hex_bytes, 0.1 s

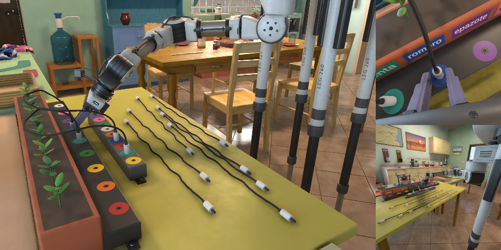R -347 370 906, -65 75 -13, -21 -1 98, 24. Base. Camera 434, 0 38 92, 100 -1 0

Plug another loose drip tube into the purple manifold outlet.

8038017377F87D97BDC8E800800800
